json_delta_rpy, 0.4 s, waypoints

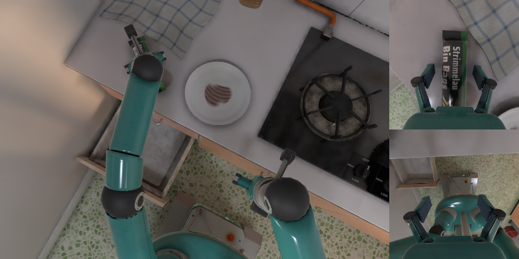R 434 64 912, 0 0 -100, 0 -100 0, 96. L 630 512 824, 32 38 -87, 76 -65 0, 82. Camera 402 222 1614, 14 7 -99, 46 -89 0

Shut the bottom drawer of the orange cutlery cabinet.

{"right": {"position": {"x": -0.2, "y": 0.0, "z": 0.1}}, "left": {"position": {"x": -24.6, "y": -7.7, "z": 49.7}, "rotation": {"roll": -0.5, "pitch": 0.0, "yaw": 0.0}}}
